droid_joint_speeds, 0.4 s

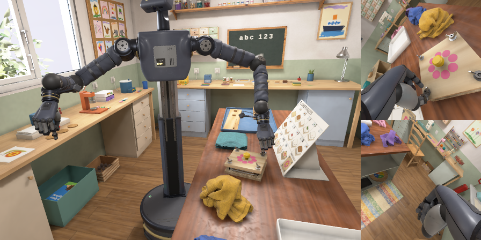R joints 27 57 -17 91 53 -67 11, 578 -445 294, 0 -1 -100, 100 0 0, 0, tips 21 44 80, 17 48 125, 6 43 74, -10 40 66, -22 39 60. L joints 2 72 -42 92 41 -18 20, 425 458 82, 3 14 -99, -96 29 1, 9, tips 15 -30 125, 15 -64 126, 7 -44 74, -10 -40 66, -21 -39 59. Torso joints 883. Base. Camera 1413 5 629, -94 4 -34, 6 100 -5

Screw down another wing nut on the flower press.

[0.00, 0.00, 0.00, 0.00, 0.00, 0.00, 0.00, 1.00, 0.000, 0.000, 0.000, 0.000, 0.000, 0.000, 0.000, 0.000, 0.000, 0.000, 0.000, 0.000, 0.000, 0.000, 0.000, -0.51, -0.67, 1.05, 0.33, -1.02, -1.39, 1.81, 0.92, 0.000, 0.000, 0.000, 0.001, 0.004, 0.000, 0.000, 0.000, 0.000, 0.000, 0.000, 0.000, 0.000, 0.000, 0.000, 0.000, 0.000, 0.000, 0.000]
